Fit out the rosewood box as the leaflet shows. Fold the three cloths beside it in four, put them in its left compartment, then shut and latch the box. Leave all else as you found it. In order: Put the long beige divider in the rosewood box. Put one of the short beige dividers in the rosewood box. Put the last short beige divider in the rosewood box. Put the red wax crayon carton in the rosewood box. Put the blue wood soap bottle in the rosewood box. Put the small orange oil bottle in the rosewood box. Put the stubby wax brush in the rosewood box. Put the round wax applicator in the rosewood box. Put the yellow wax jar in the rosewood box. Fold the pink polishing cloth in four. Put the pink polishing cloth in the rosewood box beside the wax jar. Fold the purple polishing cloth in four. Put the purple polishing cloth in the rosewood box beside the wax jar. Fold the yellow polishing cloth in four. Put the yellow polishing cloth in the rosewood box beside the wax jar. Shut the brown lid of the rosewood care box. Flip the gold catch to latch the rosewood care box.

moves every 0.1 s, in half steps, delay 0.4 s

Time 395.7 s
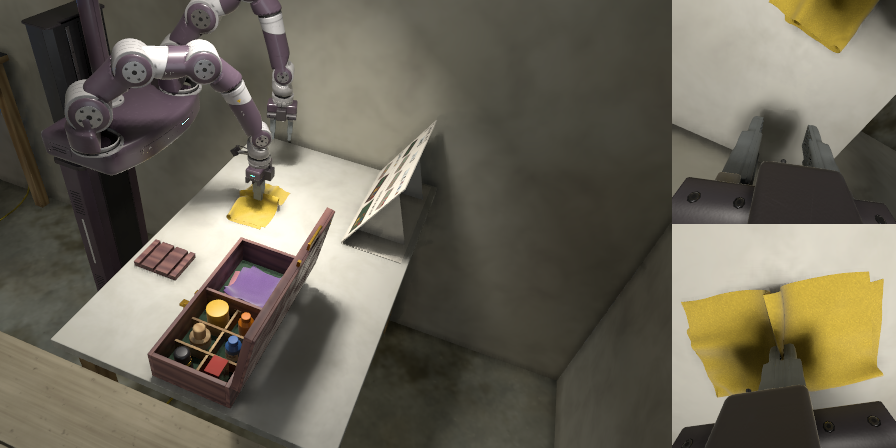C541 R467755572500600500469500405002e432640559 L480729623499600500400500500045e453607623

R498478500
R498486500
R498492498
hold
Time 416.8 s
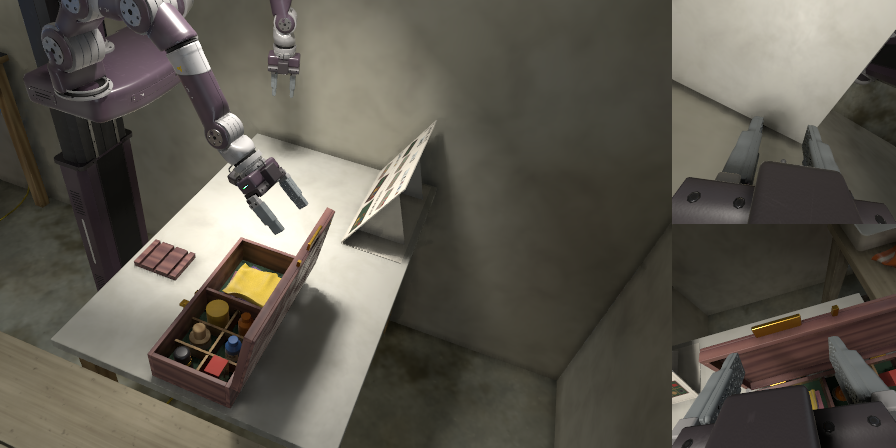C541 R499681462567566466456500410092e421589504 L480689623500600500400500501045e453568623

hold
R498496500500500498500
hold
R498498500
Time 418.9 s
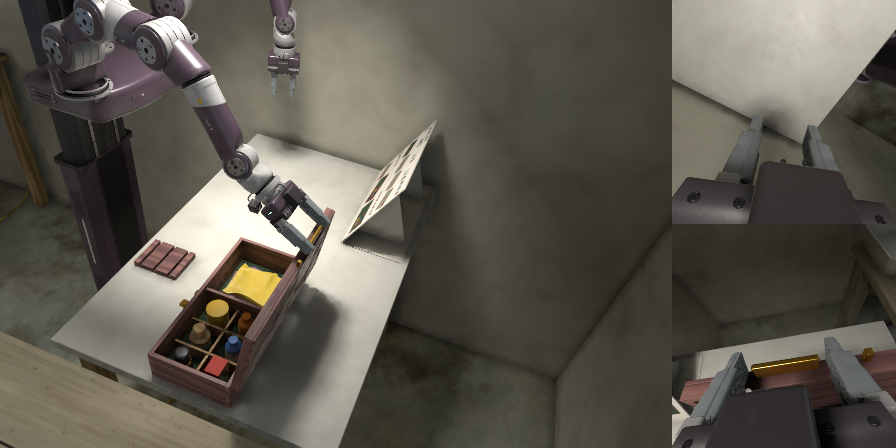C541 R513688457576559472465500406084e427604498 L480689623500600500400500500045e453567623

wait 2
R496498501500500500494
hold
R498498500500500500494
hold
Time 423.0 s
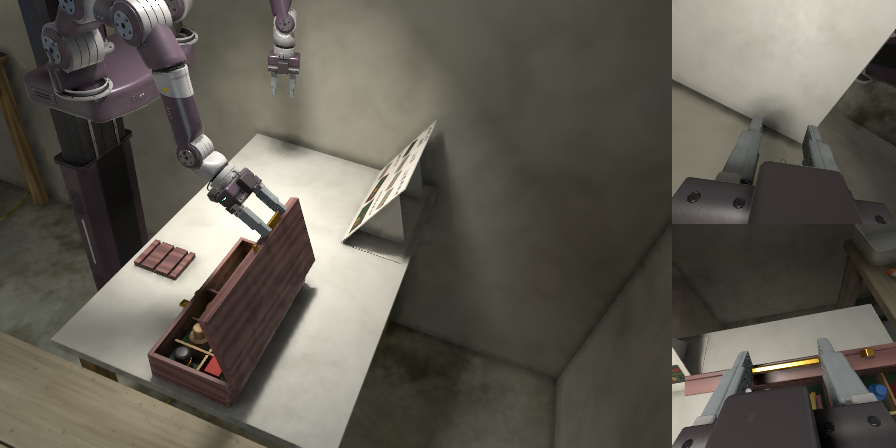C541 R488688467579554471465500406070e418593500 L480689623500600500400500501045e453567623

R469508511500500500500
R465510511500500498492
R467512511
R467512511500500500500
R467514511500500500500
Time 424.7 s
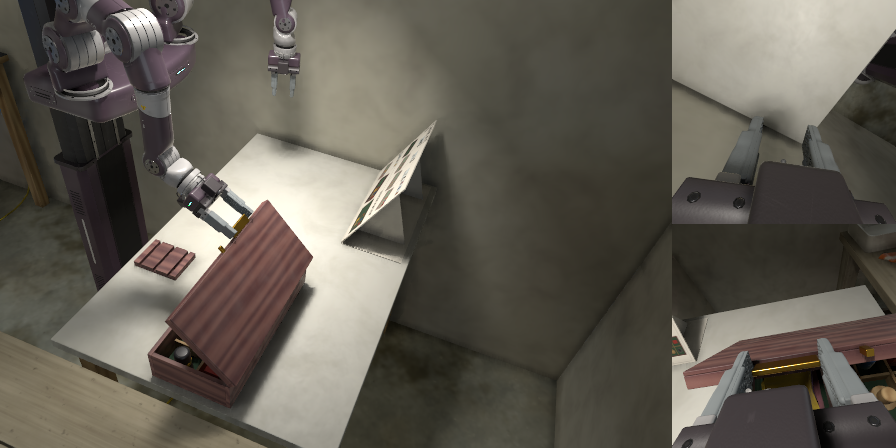C541 R468699474581550470465500406070e414601496 L480689623499600500400499500045e453568623

R477528508500500500500
R479526507500500498500
R479528507
R481528505500500500500
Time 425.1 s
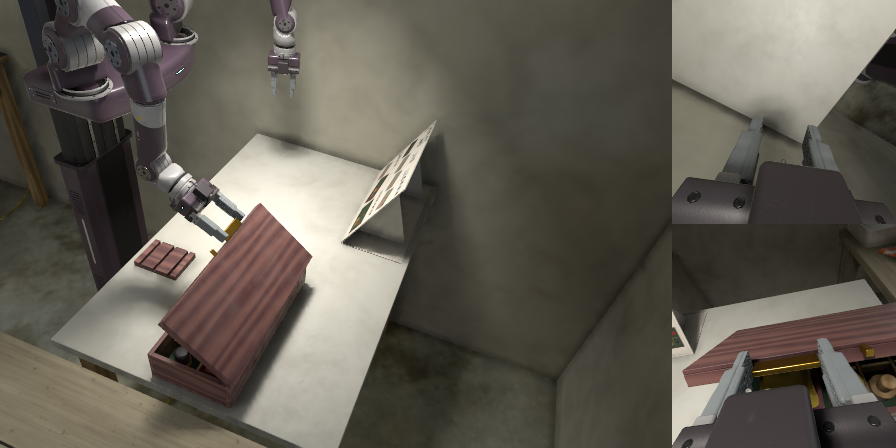C541 R463704476582549470465500406070e414607495 L480689623500600500400500500045e453568623

R484520504
R488512502500500500500
hold
R496500499
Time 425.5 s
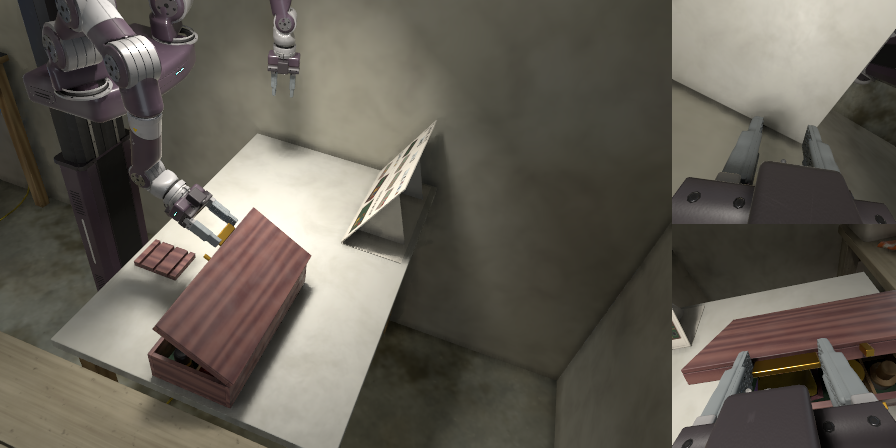C541 R458710478582548469465500406070e413614493 L480689623500600500400500501045e453568623

hold
hold
R496502501
R492508501
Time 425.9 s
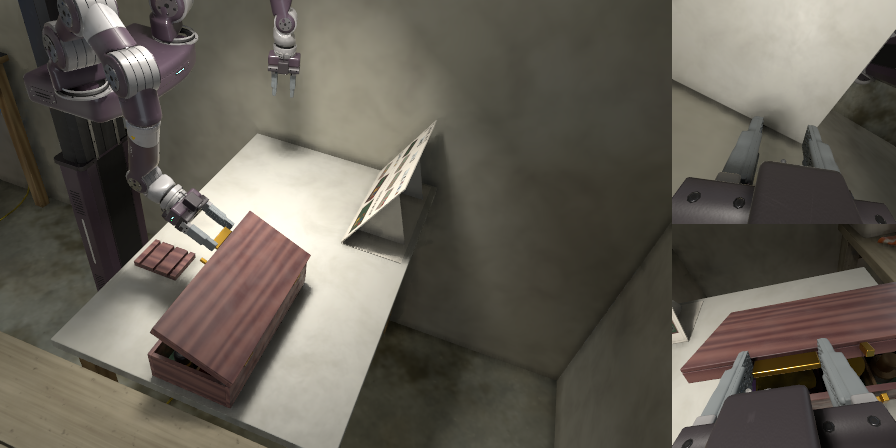C541 R456714479583547469465500406070e412618492 L480689623499600500400499500045e453568623

R488518504500500498500
R487524506
R485528506
R485530506500500500500
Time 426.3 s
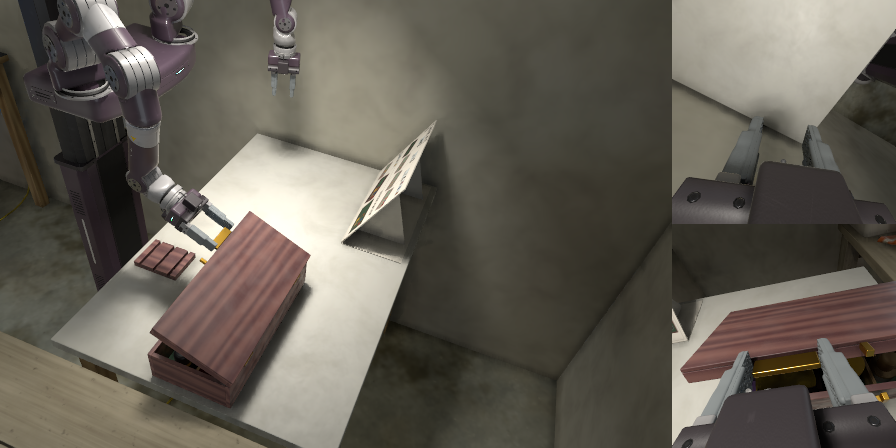C541 R456714479583547469465500406070e412618492 L480689623500600500400500500045e453568623

R487530506
R488528504500500500500
R488526504
R490524503500500500500
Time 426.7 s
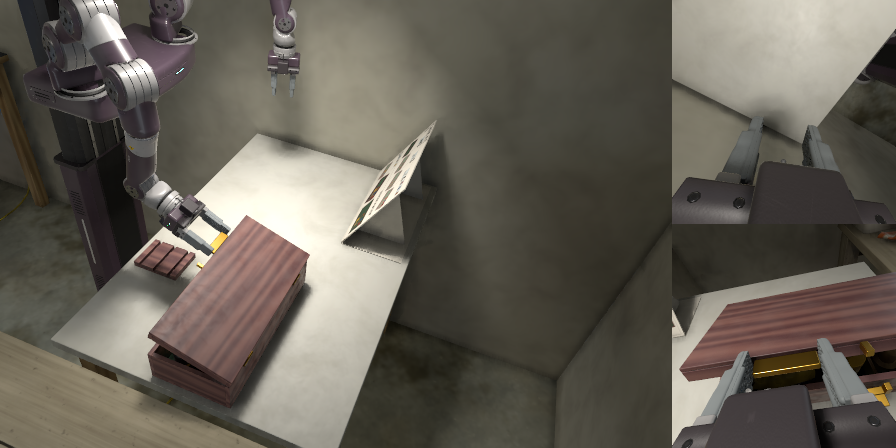C541 R453720480583546469465500406070e411624491 L480689623500600500400500501045e453568623

R490522503
R492520503500500500500
R492518503
R494518503
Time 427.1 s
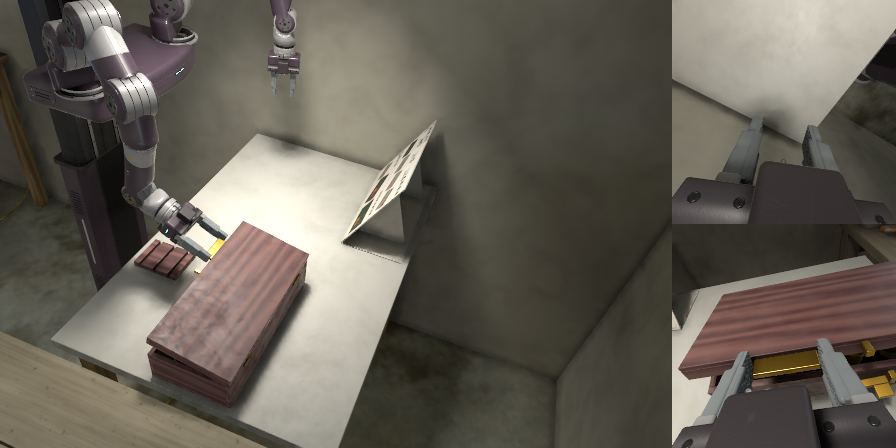C541 R451726481584545469465500406070e410631491 L480689623500600500400500500045e453568623

R494516503
R496512503500500500500
R496510503
R496508503
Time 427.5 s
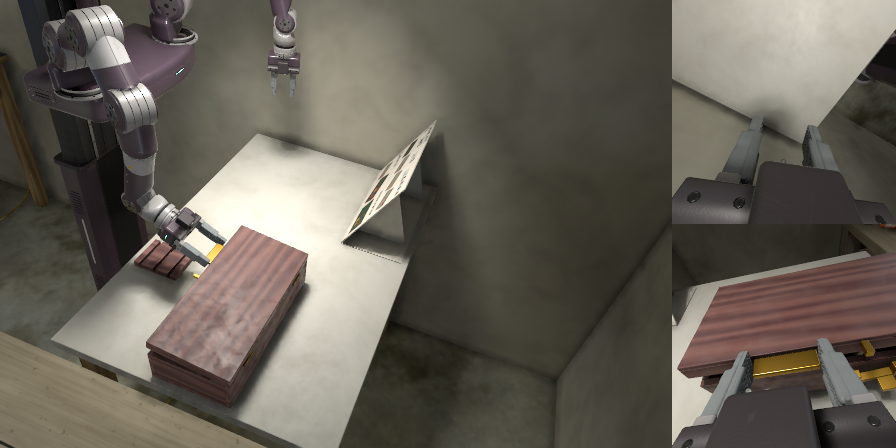C541 R450731481584544469465500406070e409637491 L480689623500600500400500500045e453568623

R496506501
R496504501
hold
hold
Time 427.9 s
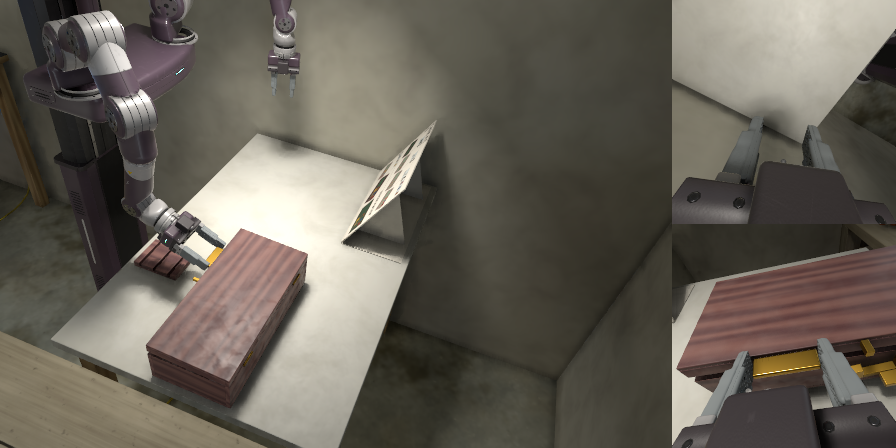C541 R450734481584543469465500406070e409640491 L480689623500600500400500500045e453568623

hold
R496500501
hold
R496502501
R498502500
R498504500
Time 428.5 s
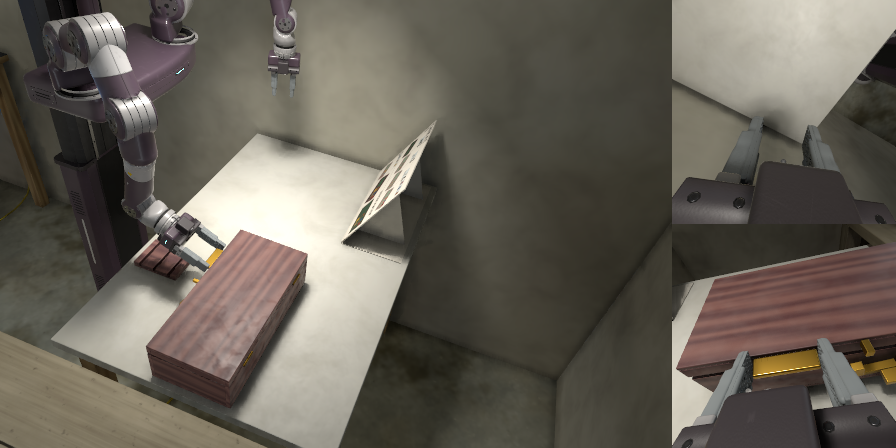C541 R450735481584544469465500406070e408642491 L480689623500600500400500500045e453568623

R498502500
R498502500
hold
hold
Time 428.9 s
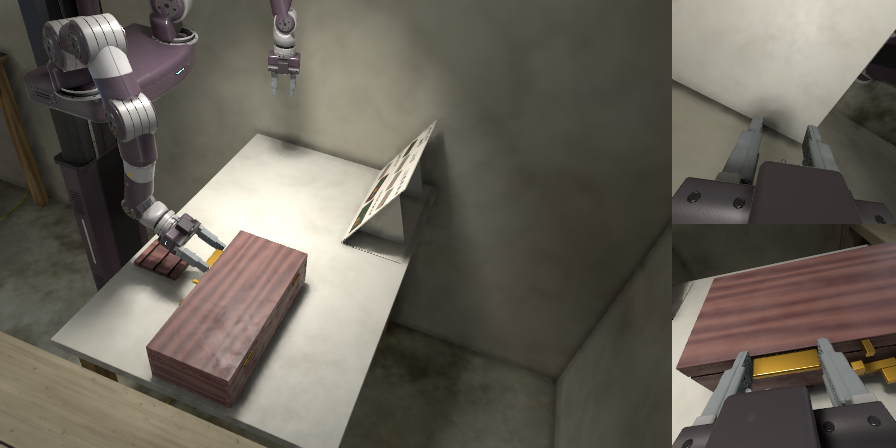C541 R450736481584544469465500406070e408642491 L480689623500600500400500500045e453568623

R498500500500500500514
hold
hold
hold
hold
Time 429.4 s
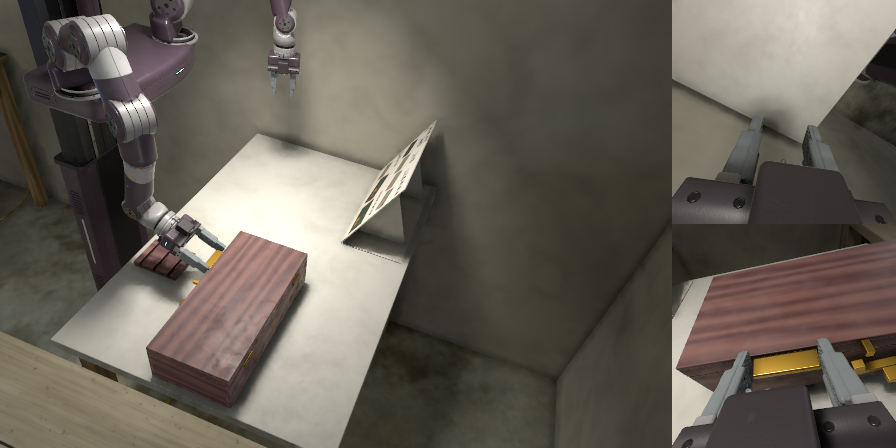C541 R450736481584544469465500406070e408643491 L480689623500600500400500501045e453568623

R496498503
R492496503
R484494504 L498498500
R477492508
R469492511
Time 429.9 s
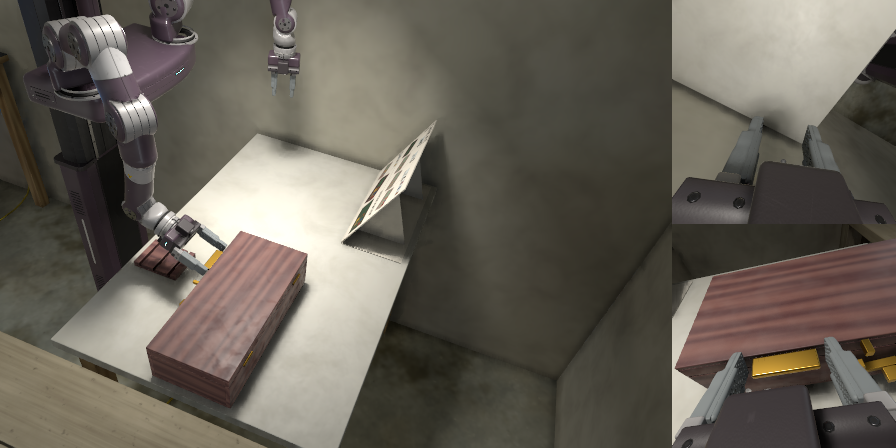C541 R450736481584544469465500406084e408643491 L480689623500600500400500501045e453568623

R463492512
R461494510500500500500
R462498500500500502500
R457504486501500506500
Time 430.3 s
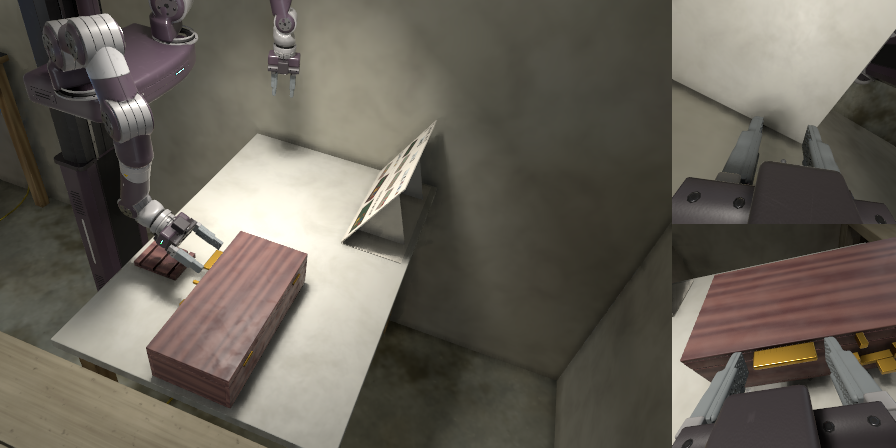C541 R446735482584544469465501406084e407643490 L480689623500600500400500500045e453568623

R455510470503500510500
R456516460506500511500
R459522456506500513500
R467528454504500514500
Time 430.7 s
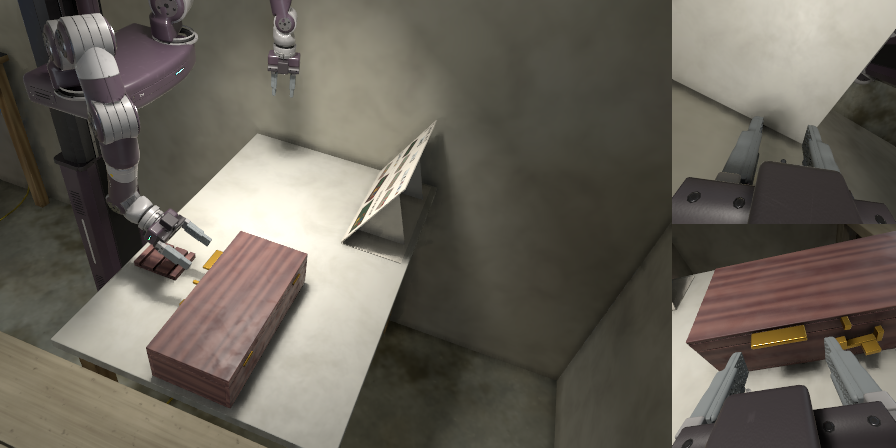C541 R439735483584545469465500406084e401642487 L480689623500600500400500501045e453568623

R475530455504500514500
R481532456504500514500
R483532456504502514500
R486532458504502512500
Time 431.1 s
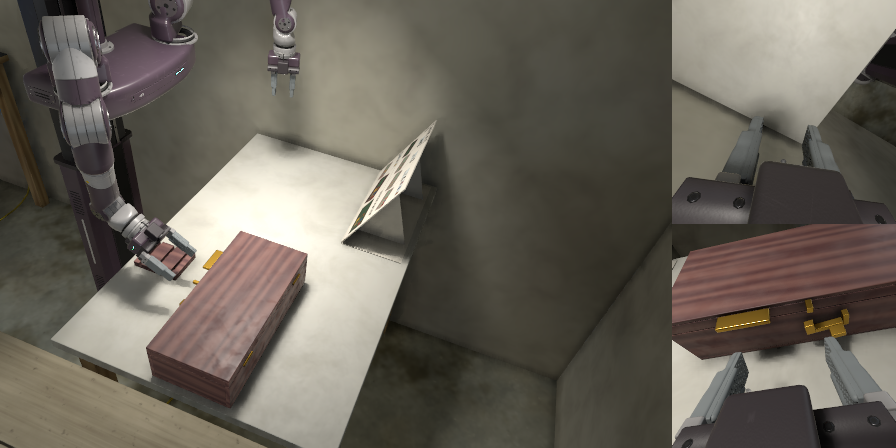C541 R430739475580553471465501406084e390641479 L480689623500600500400500500045e453568623

R486526464503500510500
R490518473503500508500
R494510485
hold
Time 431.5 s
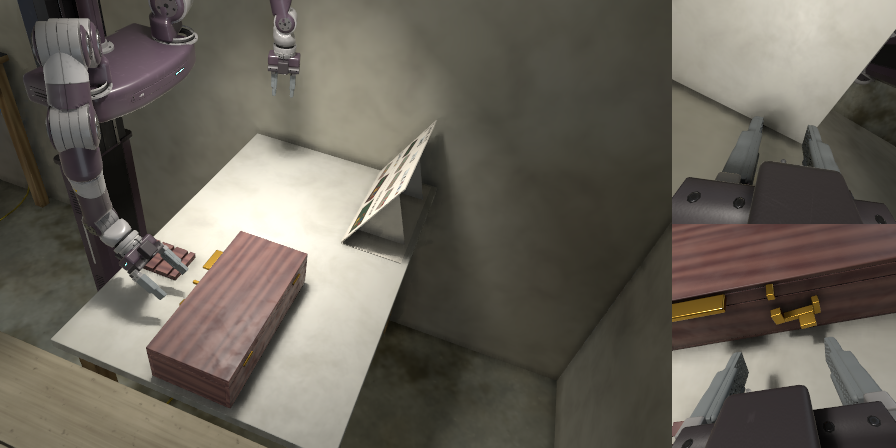C541 R427746465575560472465500406084e385642475 L480689623500600500400500501045e453568623

R498498500500500502500
R498498502
hold
R498500502500500500492
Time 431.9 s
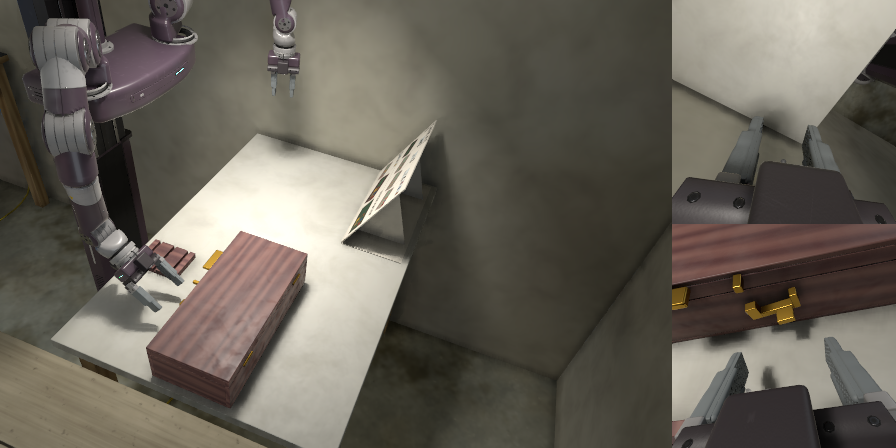C541 R425750460572564473465501406084e383644473 L480689622500600500400500500045e453568623

R500502498
R503506495500500500492
R505510493500500500492
R505510491498500500492
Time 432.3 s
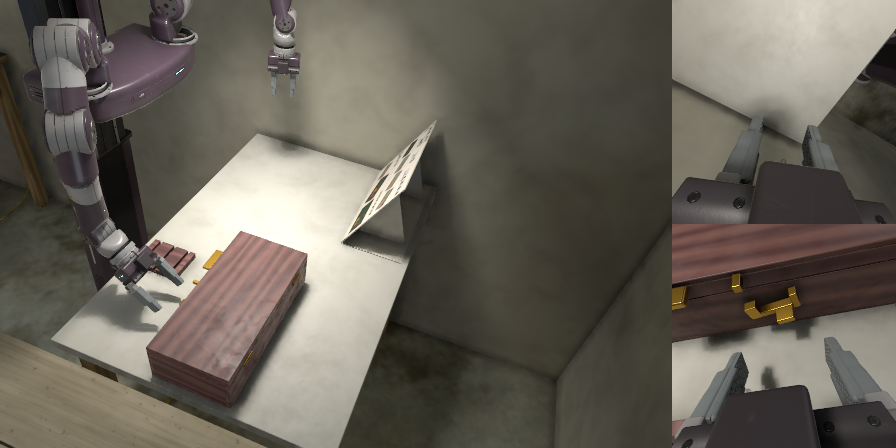C541 R425750460572564474465500406084e384644473 L480689623500600500400500501045e453568623

R504512489500500500492
R506512489500500500492
R507512491500502500492
R509508491500502500492
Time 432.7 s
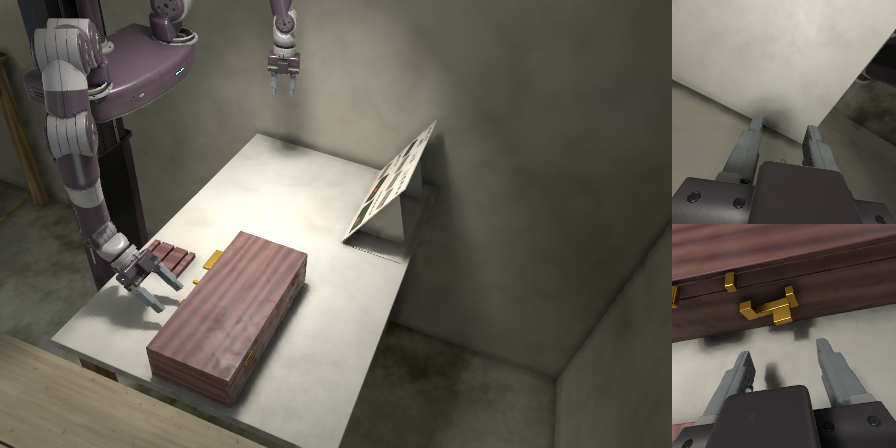C541 R426752459572564474465500406063e384645473 L480689623500600500400500500045e453568623

R511506492500500500492
R513502494500500500492
R515500492498500500492
R517500491498500500492
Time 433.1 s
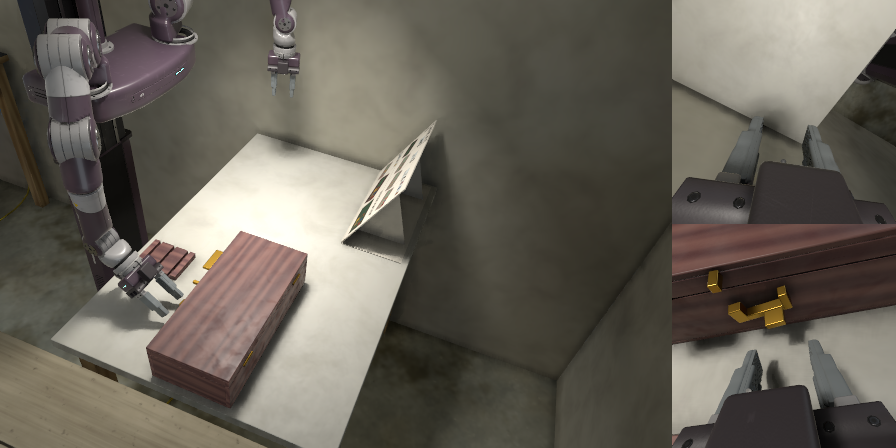C541 R428755456572564473465500406047e385648473 L480689623500600500400500500045e453568623

R517500493500500500492
R514500496500500500492
R510498497500500500492
R506498497500500500492
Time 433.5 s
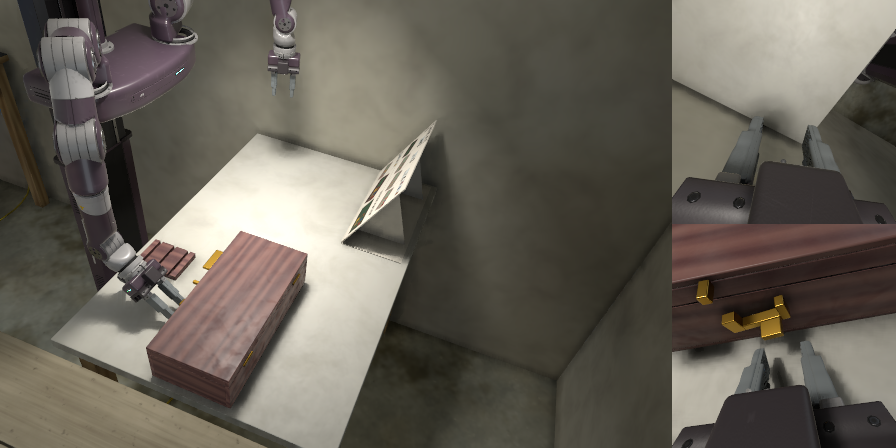C541 R431756454572564473465500406031e387649474 L480689623500600500400500500045e453568623

R502498498500500500492
R498498500500500500494
R498498502500500498495
R498498502500500498497
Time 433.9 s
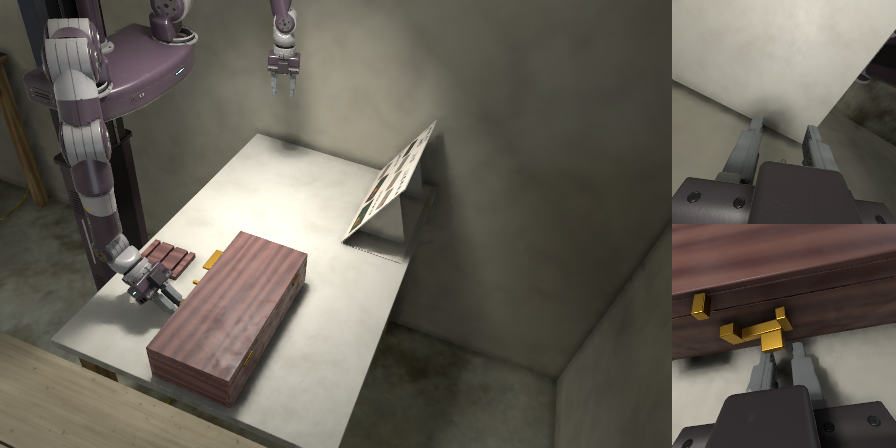C541 R434756453572564473465500406015e389650474 L480689623500600500400500500045e453568623

R498498502500500500497
R498496500
hold
R498492498
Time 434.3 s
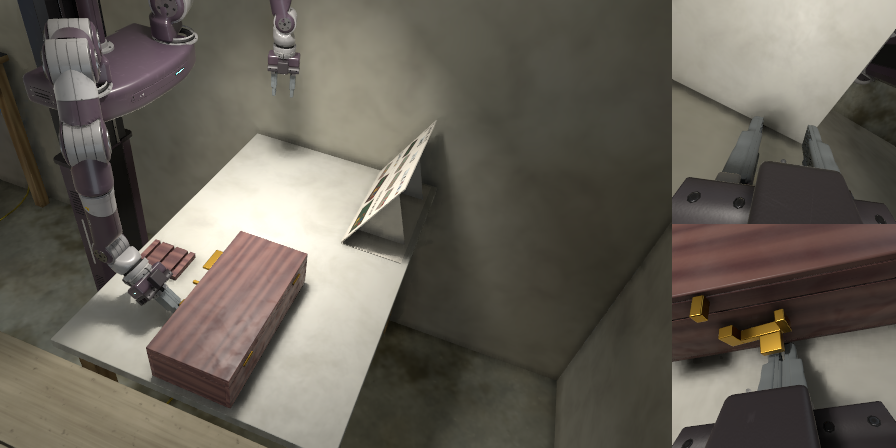C541 R434756453572564473465500406000e389650474 L480689623500600500400500500045e453568623

R498488498
R498486498
R498486500
R498486500
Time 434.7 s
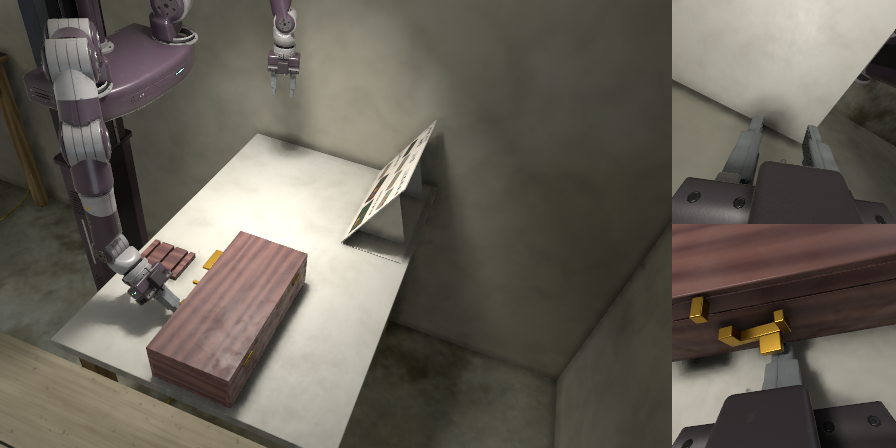C541 R434756453572564473465500406000e389650474 L480689623500600500400500500045e453568623

R500484500
R500484500
R500484500
R500486502
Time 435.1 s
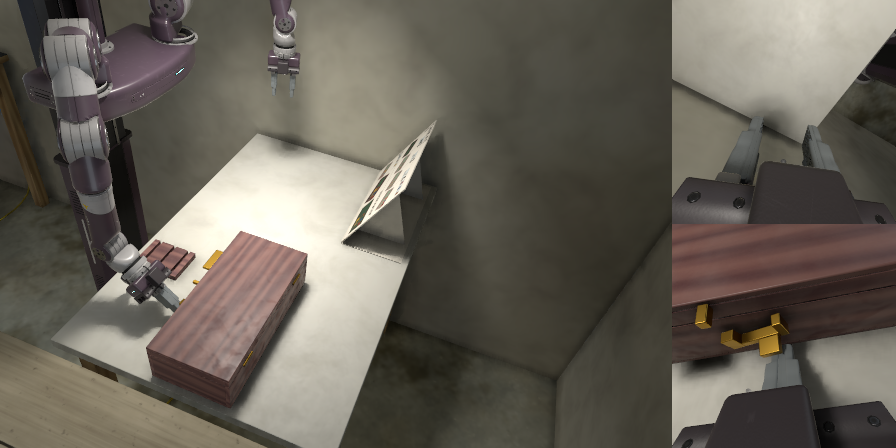C541 R434754452572564473465500406000e389648474 L480689622500600500400500500045e453568623

R500486502
R501484504
R501484504
R501488504
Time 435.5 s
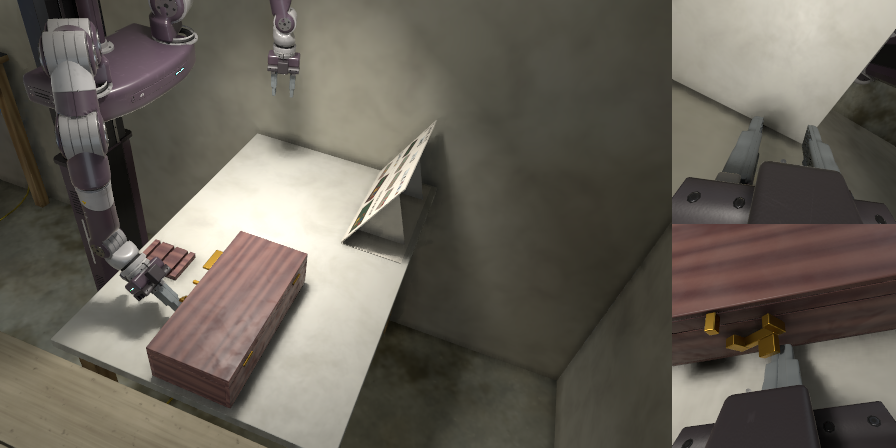C541 R433751452572565474465500406000e389645473 L480689623500600500400500500045e453568623

R500490502
hold
R500496502
hold
